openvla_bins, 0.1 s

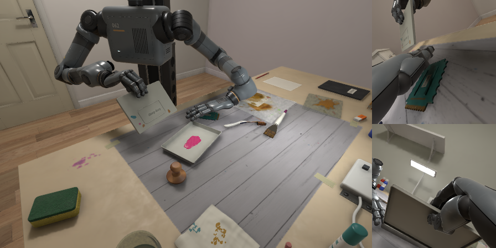R -159 -114 679, 73 67 11, 52 -45 -73, 0, tips 17 40 121, 24 55 124, 6 55 123, -13 54 119. L 92 -9 831, -32 84 44, 89 12 43, 28, tips 58 -103 74, 33 -142 97, 6 -153 101, -22 -144 97. Camera 1187, 0 -82 -57

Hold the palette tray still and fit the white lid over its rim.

142 130 120 130 125 128 0 128 128 128 128 128 128 128 128 128 128 128 128 128 128 128 128 128 128 74 128 128 128 128 128 128 128 128 128 128 129 128
